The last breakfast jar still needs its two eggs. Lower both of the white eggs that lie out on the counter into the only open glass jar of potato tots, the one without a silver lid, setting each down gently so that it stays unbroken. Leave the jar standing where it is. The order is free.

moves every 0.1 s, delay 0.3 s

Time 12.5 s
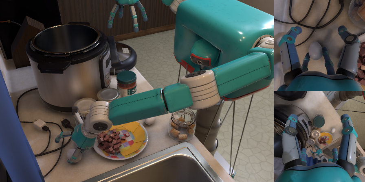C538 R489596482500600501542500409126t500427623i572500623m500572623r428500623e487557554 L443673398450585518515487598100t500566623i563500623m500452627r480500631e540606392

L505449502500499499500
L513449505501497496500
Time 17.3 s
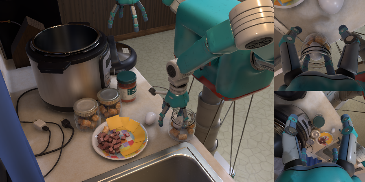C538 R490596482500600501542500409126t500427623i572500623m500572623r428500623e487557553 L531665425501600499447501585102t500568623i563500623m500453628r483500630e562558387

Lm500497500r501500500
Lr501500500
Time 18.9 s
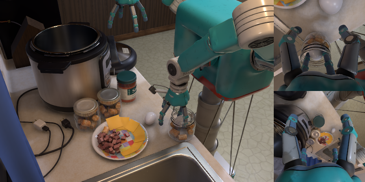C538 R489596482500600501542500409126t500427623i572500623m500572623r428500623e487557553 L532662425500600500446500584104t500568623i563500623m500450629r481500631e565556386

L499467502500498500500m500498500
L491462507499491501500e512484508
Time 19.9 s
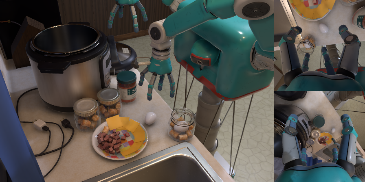C538 R489596482500600501542500409126t500427623i572500623m500572623r428500623e487557553 L513640435496600492409500542109t500568623i563500623m500445629r481500631e563545404

L498521500m500498500
L501509500m500498500
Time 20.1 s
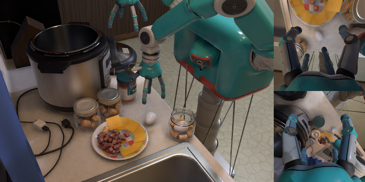C538 R489596482500600501542500409126t500427623i572500623m500572623r428500623e487557553 L507645438495599489403498524110t500568623i563500623m500444629r481500631e555548413

hold
hold
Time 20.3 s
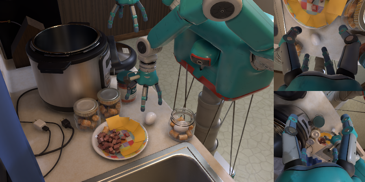C538 R489596482500600501542500409126t500427623i572500623m500572623r428500623e487557553 L504656439494599488401496514112t500568623i563500623m500443629r481500631e550552416

Lm500499500
L500499500
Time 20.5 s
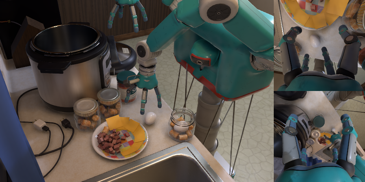C538 R489596482500600501542500409126t500427623i572500623m500572623r428500623e487557553 L504659439494599488401495514113t500568623i563500623m500441629r481500631e549553416

L500503500
L500508498m500499500
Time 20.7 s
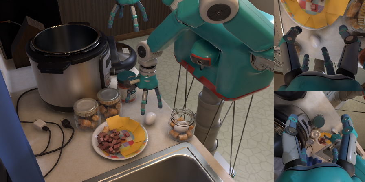C538 R490596482500600501542500409126t500427623i572500623m500572623r428500623e487557553 L504659439493599488401495514114t500568623i563500623m500440629r481500631e549553416

L499516496
L498522495
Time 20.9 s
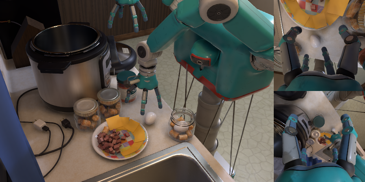C538 R489596482500600501542500409126t500427623i572500623m500572623r428500623e487557553 L504659439493599488401495515115t500567623i563500623m500440629r481500631e549553416

L498523496m500499500
L499520497
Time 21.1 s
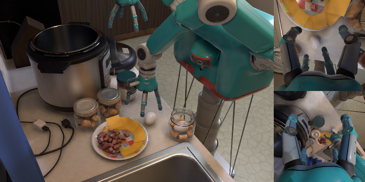C538 R490596482500600501542500409126t500427623i572500623m500572623r428500623e487557553 L503662438493599488401495515115t500567623i563500623m500439629r481500631e548554417

L500515499
L500511500m500499500
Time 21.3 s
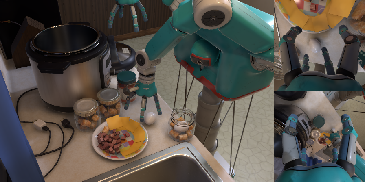C538 R489596482500600501542500409126t500427623i572500623m500572623r428500623e487557554 L503666437494599488401495515116t500567623i563500623m500438629r481500631e546557417

L500505500
hold
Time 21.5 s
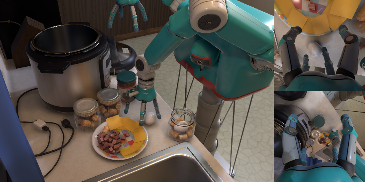C538 R489596482500600501542500409126t500427623i572500623m500572623r428500623e487557554 L503671437494599488401495515117t500567623i563500623m500438628r481500631e544560417

hold
hold
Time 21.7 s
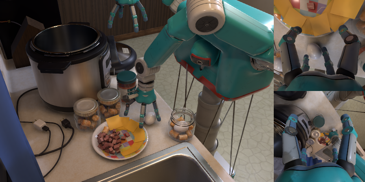C538 R489596482500600501542500409126t500427623i572500623m500572623r428500623e487557554 L502674437494599488401495515117t500567623i563500623m500438628r481500631e542562418

hold
hold
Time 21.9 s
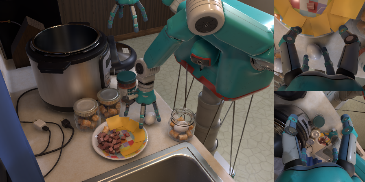C538 R489596482500600501542500409126t500427623i572500623m500572623r428500623e487557554 L502674437493599488401495515117t500567623i563500623m500437628r481500631e542562418

L501499500m500502501
hold
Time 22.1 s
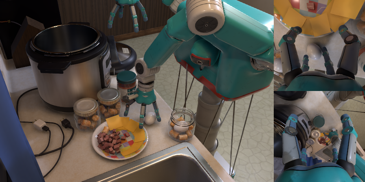C538 R489596482500600501542500409126t500427623i572500623m500572623r428500623e487557554 L502674437493599488401495515117t500567623i563500623m500437628r481500631e542562418

hold
Lm500502501
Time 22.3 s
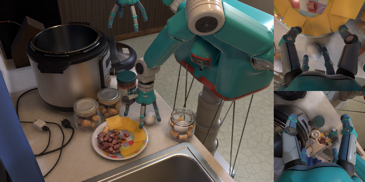C538 R489596482500600501542500409126t500427623i572500623m500572623r428500623e487557554 L502674437493599488401495515117t500567623i563500623m500437628r481500631e542562418

Lm500502501
hold
